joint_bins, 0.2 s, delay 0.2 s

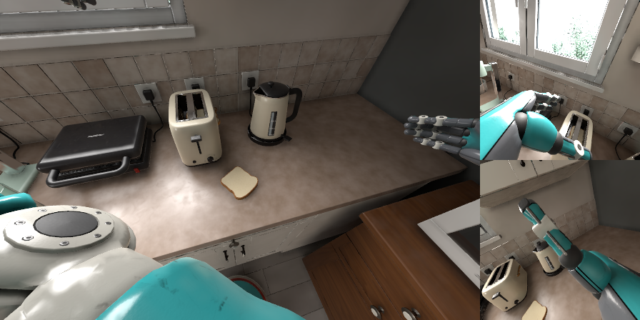R joints 41 39 -7 115 -98 72 -108, 357 -91 360, -4 95 -30, 99 0 -13, 47, tips 81 13 28, 14 69 82, 3 70 83, -8 70 80, -19 69 68. L joints 39 116 11 129 74 -94 143, 258 318 495, 88 4 -47, 6 -100 3, 63, tips 10 8 81, 14 -69 82, 3 -70 83, -8 -70 80, -19 -69 68. Torso joints 536. Camera 88 39 503, 56 32 -76, 50 -87 0

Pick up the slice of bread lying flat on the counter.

129 128 128 128 128 128 128 189 128 128 128 128 128 128 128 128 128 128 128 128 128 128 128 96 98 135 123 139 162 81 255 128 128 128 128 128 128 128 128 128 128 128 128 128 128 128 127
